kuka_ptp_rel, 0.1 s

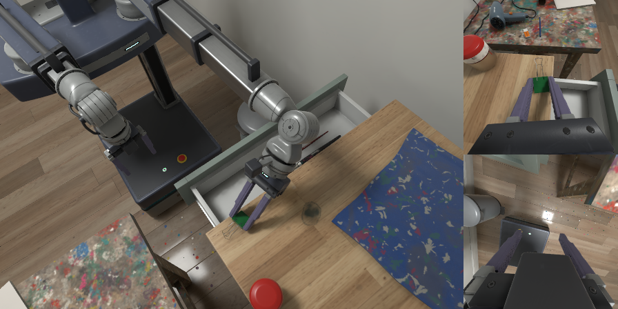R joints -10 2 26 0 -90 0, 472 -91 815, 0 0 -100, 18 -98 0, 80. L joints 3 145 170 46 -85 96, 795 33 887, 13 -71 -70, -98 -18 1, 31. Torso joints 564. Camera 979 -45 1536, -44 21 -87, 57 82 -10

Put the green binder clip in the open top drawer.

L: PTP_REL {A1 0.42, A2 -0.5, A3 -0.5, A4 1.84, A5 -0.10, A6 -0.52}
L: GRIP(0.2)
